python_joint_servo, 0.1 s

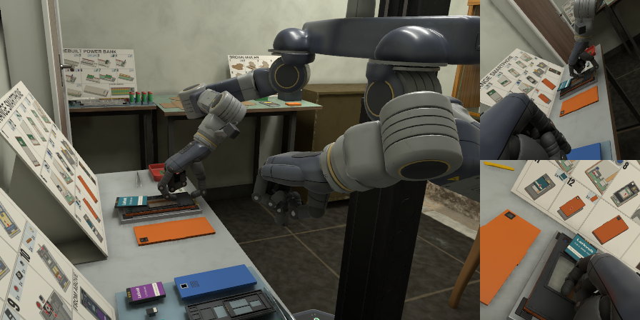R joints 37 70 -98 122 31 -85 88, 420 -59 16, 3 12 -99, 100 1 3, 20, tips 17 22 107, 17 70 109, 6 45 62, -10 42 56, -22 42 51. L joints 94 69 -69 98 124 -89 -62, 367 314 138, 12 -32 -94, -33 88 -34, 0, tips 21 -44 80, 17 -48 124, 6 -44 75, -10 -40 66, -22 -39 60. Torso joints 467. Base. Camera 611 757 380, -36 -88 -30, -93 36 3
right.servo_j([0.654, 1.230, -1.710, 2.131, 0.543, -1.476, 1.531])
right.gripper.move(0.020)
right.move_thumb(0.017, 0.022, 0.107)
right.move_index(0.017, 0.070, 0.109)
right.move_middle(0.006, 0.045, 0.062)
right.move_ring(-0.010, 0.042, 0.056)
right.move_little(-0.022, 0.042, 0.051)
left.servo_j([1.644, 1.209, -1.204, 1.717, 2.165, -1.552, -1.088])
left.gripper.move(0.000)
left.move_thumb(0.021, -0.044, 0.080)
left.move_index(0.017, -0.048, 0.124)
left.move_middle(0.006, -0.044, 0.075)
left.move_ring(-0.010, -0.040, 0.066)
left.move_little(-0.022, -0.039, 0.060)
torso.move(0.467)
base.move(0.000, 0.000, 0.000)

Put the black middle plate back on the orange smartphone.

right.servo_j([0.654, 1.230, -1.711, 2.132, 0.542, -1.476, 1.531])
right.gripper.move(0.026)
right.move_thumb(0.016, 0.018, 0.107)
right.move_index(0.016, 0.075, 0.109)
right.move_middle(0.006, 0.045, 0.064)
right.move_ring(-0.010, 0.041, 0.057)
right.move_little(-0.021, 0.042, 0.051)
left.move_thumb(0.021, -0.044, 0.081)
left.move_ring(-0.010, -0.039, 0.067)
left.move_little(-0.023, -0.038, 0.060)
